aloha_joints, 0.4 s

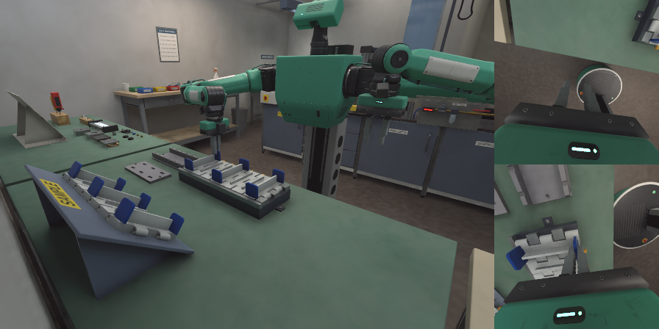R joints 77 39 -80 109 -99 95 -21, 541 -151 92, 0 0 -100, -100 1 0, 5. L joints 94 80 -80 128 -81 100 50, 416 379 210, 0 -1 -100, 1 -100 1, 26. Torso joints 601. Base. Camera 1154 556 409, -69 -61 -38, -66 75 0
[1.634, 1.394, -1.395, 2.234, -1.414, 1.745, 0.865, 0.24, 1.350, 0.685, -1.401, 1.903, -1.728, 1.653, -0.361, 0.04, 0.601, 0.000, 0.000, 0.000]

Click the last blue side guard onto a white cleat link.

[1.633, 1.387, -1.396, 2.226, -1.414, 1.746, 0.864, 0.24, 1.333, 0.683, -1.414, 1.893, -1.747, 1.635, -0.377, 0.00, 0.600, 0.000, 0.000, 0.000]
